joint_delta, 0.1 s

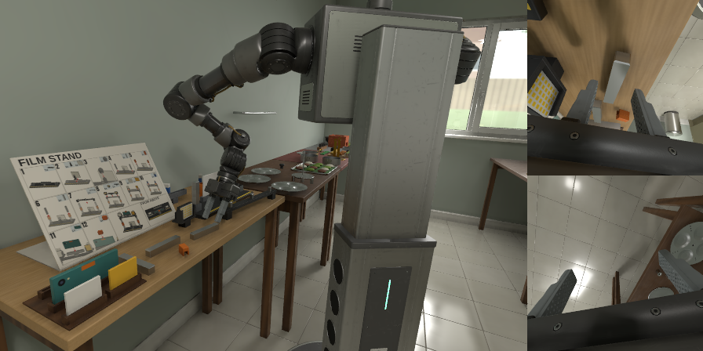R joints 115 30 -116 99 -75 20 157, 545 -250 369, 0 0 -100, 0 100 0, 110. L joints 60 51 -121 119 -79 -28 -56, 178 432 51, -36 33 -87, -67 -74 0, 46. Torso joints 859. Camera -754 396 417, 96 -14 -23, -13 -99 4

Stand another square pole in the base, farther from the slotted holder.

R501500500499500501499500 L502490483489517500495500 T499
